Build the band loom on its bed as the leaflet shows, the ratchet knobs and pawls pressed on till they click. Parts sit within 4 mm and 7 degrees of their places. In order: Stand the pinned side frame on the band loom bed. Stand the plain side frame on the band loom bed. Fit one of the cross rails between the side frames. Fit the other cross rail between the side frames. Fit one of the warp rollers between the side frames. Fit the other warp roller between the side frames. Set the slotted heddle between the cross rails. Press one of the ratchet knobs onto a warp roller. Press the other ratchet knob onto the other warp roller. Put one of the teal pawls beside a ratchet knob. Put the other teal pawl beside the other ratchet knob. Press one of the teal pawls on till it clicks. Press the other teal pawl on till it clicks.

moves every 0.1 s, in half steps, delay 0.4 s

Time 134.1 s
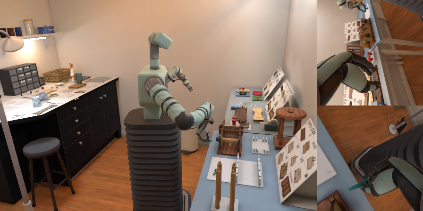C519 R564683602551586503414550514008t513528604i519549605m505548605e525624539 L560651774552585512474503596023t513478605i520443606m506443605e474647771

R521500555517518472500
R521500555517520472500
R521500555517520472500
R521500557515518471500
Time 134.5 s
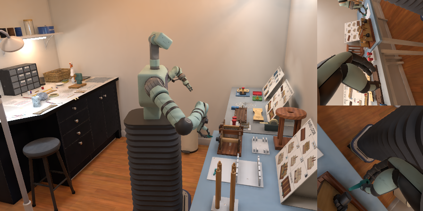C519 R569683617570572504432564535008t513528604i519549605m505548605e524637545 L560651774552585512474503596023t513478605i520443606m506443605e474648771

R521502557515518471500
R523502555517520472500
R523500555517520472500
R521500557515518473500
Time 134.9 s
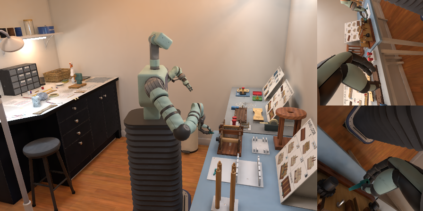C519 R575683630583555501452571552008t513528604i519549605m505548605e522648554 L560651774552585512474503596023t513478605i520443606m506443605e474647771

R521502557515518473500
R523502557515520471500
R523502557515520471500
R523504555517518472500
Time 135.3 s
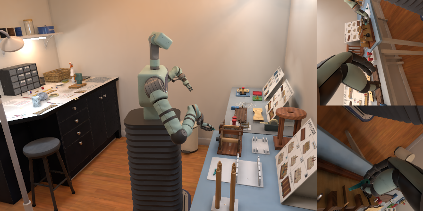C519 R580683641591540494473571565008t513528604i519549605m505548605e519657563 L560651774552585512474503596023t513478605i520443606m506443605e474647771

R523502557517518472500
R523502557515520473500
R524502552513518473500
R525502546512514475500
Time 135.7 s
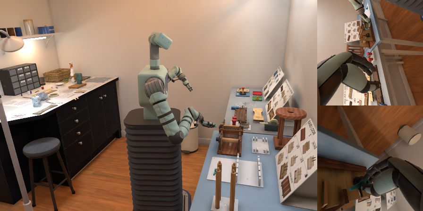C519 R586683655596520482501564577008t513528604i519549605m505548605e515666581 L560651775552585512474503596023t513478605i520443606m506443605e474647771

R530502527509510484500
R532500506505504493500t499510497i500496499m500493497
R522500496502502498500
hold
